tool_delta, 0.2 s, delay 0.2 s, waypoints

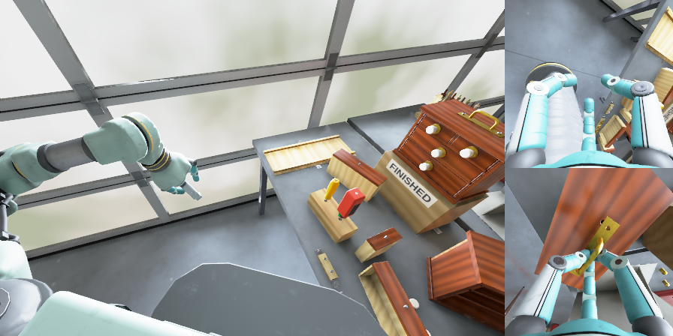R 685 488 133, 0 100 1, 45 -1 89, 0, tips 0 -5 146, 5 4 147, -6 4 146. L -175 461 352, 20 95 24, 30 -29 91, 43, tips 0 30 147, 26 -15 147, -26 -15 147. Base. Head 13 47. Camera 1511, 0 73 68, 100 0 0

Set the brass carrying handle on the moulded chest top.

R500498504506499498525t500521486i474483478m524485480 L500500500499501500499t500500500i501499500m500500500 B500500500
